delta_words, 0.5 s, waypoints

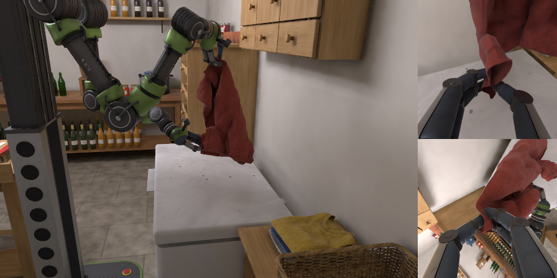R 31 83 1114, 24 73 64, -53 66 -54, 0, tips 0 -8 145, 12 4 147, -12 5 147. L -13 442 1184, 91 42 -2, -12 22 -97, 0, tips 0 6 146, 12 -6 147, -12 -5 148. Base. Camera 1484, 0 32 95, 100 -1 0

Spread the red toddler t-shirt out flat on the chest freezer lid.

R down 52t500528482i500476486m500478488 L down 53 open 1t500470481i500523487m500524487 B500500500
